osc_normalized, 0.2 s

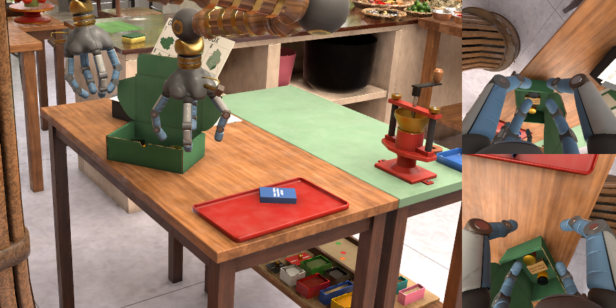R 516 -37 118, 3 -1 -100, -67 74 -3, 121, tips 0 -71 179, 70 0 179, 0 70 179, -70 0 179. L 476 301 167, 6 -17 -98, 29 95 -14, 50, tips 0 35 179, 35 0 179, 0 -35 179, -34 0 179. Base. Camera -630 -1225 724, 69 63 -37, 68 -73 4

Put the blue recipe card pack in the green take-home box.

[0.026, -0.302, 0.007, -0.005, -0.016, -0.232, -0.25, 0.000, 0.000, 0.000, 0.000, 0.000, 0.000, 0.000, 0.000, 0.000, 0.000, 0.000, 0.000, 0.000, 0.000, 0.000, 0.000, 0.000, 0.000, 0.49, 0.000, 0.000, 0.000, 0.000, 0.000, 0.000, 0.000, 0.000, 0.000, 0.000, 0.000, 0.000, 0.000, 0.000, 0.000]
